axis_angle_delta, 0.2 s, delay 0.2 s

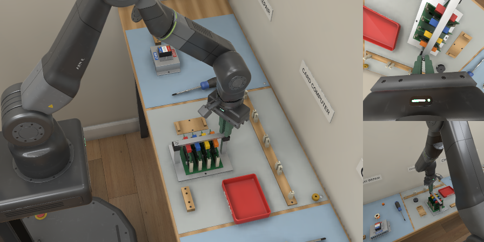R 564 -47 112, 0 0 -100, -52 85 0, 7. Base. Camera 255 -790 1121, 15 62 -77, 97 -24 0

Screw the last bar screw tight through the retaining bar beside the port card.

position: 0.0 0.0 -0.1; rotation: 0.01 0.01 -1.00 16.6; gripper: 2.3
base: 0.0 0.0 0.0
